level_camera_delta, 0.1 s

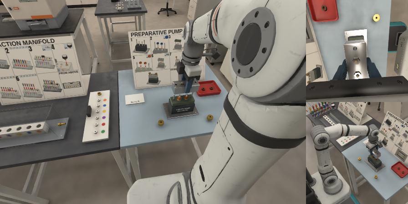R 138 416 470, 1 100 0, 18 0 -98, 44. Camera 1423, 0 74 67, 100 0 0

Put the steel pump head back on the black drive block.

R500499500500500500490
